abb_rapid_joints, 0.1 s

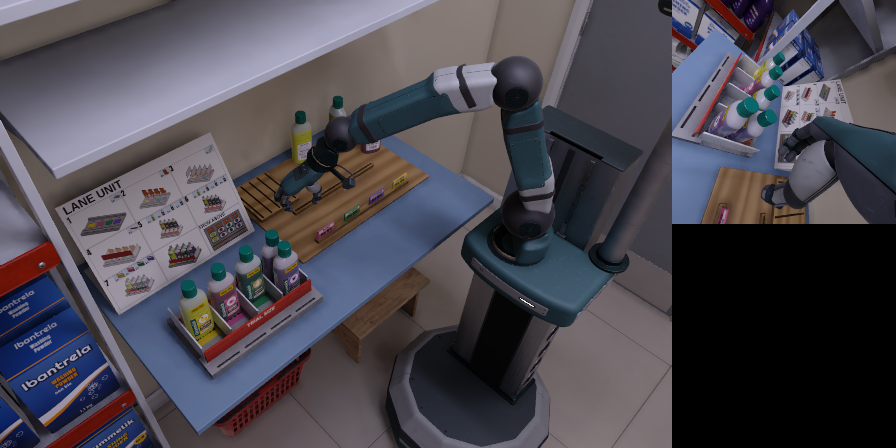R joints 51 12 110 26 -26, 384 -407 1082, -22 -14 -96, 85 -51 -12, 47, tips 15 16 124, 21 78 126, 4 78 125. Torso joints 647. Base. Camera 987 348 2022, -47 -50 -72, -73 68 1
MoveAbsJ [51.4,11.6,110.2,25.6,-25.8], vmax, fine, tool0;
g_MoveTo 47.1;
Set_thumb [15.1,15.8,124.4];
Set_index [21.0,77.7,125.6];
Set_middle [3.8,78.2,125.3];
Set_torso [646.9];
Set_base [0.0,0.0,0.0];

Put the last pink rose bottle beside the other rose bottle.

MoveAbsJ [58.7,13.5,108.6,30.0,-23.6], vmax, fine, tool0;
g_MoveTo 47.0;
Set_thumb [15.1,16.0,124.4];
Set_middle [3.8,78.3,125.3];
Set_base [0.1,0.0,0.0];
